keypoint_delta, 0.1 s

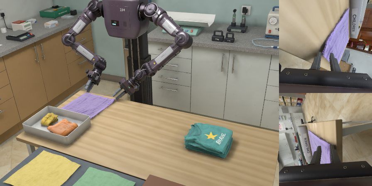R -411 956 1865, -41 50 -76, 24 86 44, 24. L -205 954 1738, -79 57 -23, -55 -82 -16, 24. Base. Camera 985, -2 47 88, 100 5 0

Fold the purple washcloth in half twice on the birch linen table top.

R504500508500500500500500501 L510499503500502499500502499
